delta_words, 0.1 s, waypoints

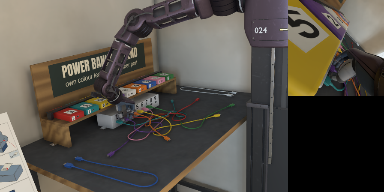R -113 449 1211, 6 100 7, 62 -9 78, 22, tips 13 23 104, 20 57 106, 5 58 106, -8 35 54, -18 33 50. Base. Camera 1322, -2 29 96, 100 9 0

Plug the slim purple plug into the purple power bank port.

R right 2 up 3 near 2 tipaway 0 open 2t500498500i500499500m500500500r500499501l500500500 B500500500
